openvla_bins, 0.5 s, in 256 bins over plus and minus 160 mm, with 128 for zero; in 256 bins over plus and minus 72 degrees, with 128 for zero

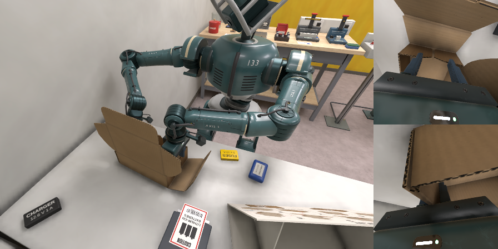R -253 107 783, -23 94 24, 88 31 -37, 16. L -37 135 668, -2 75 66, -48 57 -67, 63. Base. Camera 628, 0 -75 -66

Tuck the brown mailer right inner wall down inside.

127 120 122 128 128 129 17 128 128 128 128 128 128 145 128 128 128
